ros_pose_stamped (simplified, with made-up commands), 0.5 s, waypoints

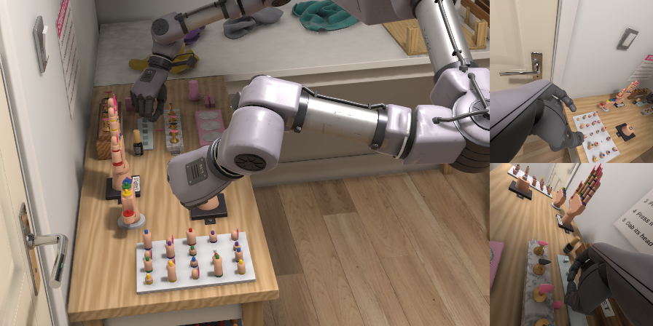R 377 -516 40, 5 4 -100, 73 68 6, 0, tips 15 39 109, 21 51 110, 5 43 73, -11 40 65, -27 38 59. L 440 312 310, -29 -67 -69, -96 25 16, 24, tips 15 -20 125, 23 -73 125, 5 -43 74, -11 -40 66, -27 -38 59. Base. Camera 675 1431 949, -24 -85 -47, -96 29 -5
right_pose: {position: {x: 0.3774, y: -0.5163, z: 0.0404}, orientation: {x: 0.396, y: 0.918, z: 0.026, w: 0.015}}
right_gripper: {position: 0.0000}
right_thumb: {thumb_x: 0.0155, thumb_y: 0.0385, thumb_z: 0.1085}
right_index: {index_x: 0.0212, index_y: 0.0512, index_z: 0.1096}
right_middle: {middle_x: 0.0050, middle_y: 0.0434, middle_z: 0.0726}
right_ring: {ring_x: -0.0113, ring_y: 0.0400, ring_z: 0.0647}
right_little: {little_x: -0.0271, little_y: 0.0376, little_z: 0.0586}
left_pose: {position: {x: 0.4396, y: 0.3118, z: 0.3097}, orientation: {x: 0.586, y: -0.707, z: 0.181, w: 0.352}}
left_gripper: {position: 0.0235}
left_thumb: {thumb_x: 0.0148, thumb_y: -0.0196, thumb_z: 0.1248}
left_index: {index_x: 0.0228, index_y: -0.0727, index_z: 0.1252}
left_middle: {middle_x: 0.0050, middle_y: -0.0434, middle_z: 0.0744}
left_ring: {ring_x: -0.0113, ring_y: -0.0404, ring_z: 0.0660}
left_little: {little_x: -0.0271, little_y: -0.0380, little_z: 0.0595}
base: {forward: 0.0000, left: 0.0000, turn_left: 0.000}

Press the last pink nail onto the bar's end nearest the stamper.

right_pose: {position: {x: 0.3787, y: -0.5186, z: 0.0369}, orientation: {x: 0.378, y: 0.925, z: 0.023, w: 0.014}}
right_thumb: {thumb_x: 0.0158, thumb_y: 0.0402, thumb_z: 0.1074}
right_index: {index_x: 0.0212, index_y: 0.0501, index_z: 0.1085}
right_middle: {middle_x: 0.0050, middle_y: 0.0437, middle_z: 0.0718}
right_ring: {ring_x: -0.0113, ring_y: 0.0402, ring_z: 0.0638}
right_little: {little_x: -0.0271, little_y: 0.0377, little_z: 0.0575}
left_pose: {position: {x: 0.4404, y: 0.3117, z: 0.3100}, orientation: {x: 0.586, y: -0.708, z: 0.181, w: 0.352}}
left_gripper: {position: 0.0234}
left_thumb: {thumb_x: 0.0145, thumb_y: -0.0194, thumb_z: 0.1244}
left_index: {index_x: 0.0226, index_y: -0.0727, index_z: 0.1252}
left_middle: {middle_x: 0.0050, middle_y: -0.0434, middle_z: 0.0738}
left_ring: {ring_x: -0.0113, ring_y: -0.0402, ring_z: 0.0656}
left_little: {little_x: -0.0269, little_y: -0.0380, little_z: 0.0595}
base: {forward: 0.0002, left: 0.0000, turn_left: 0.000}
